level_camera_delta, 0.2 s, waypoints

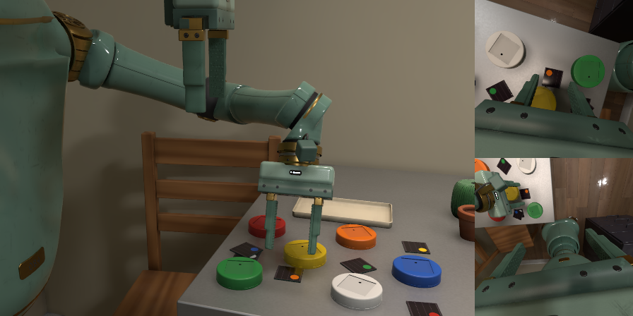R -35 71 541, 0 100 0, -15 0 -99, 110. L 82 311 638, -11 92 -39, -97 0 26, 54. Camera 357, 0 27 96, 100 0 0

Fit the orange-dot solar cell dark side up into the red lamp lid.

R500500500 L500502497500500500500
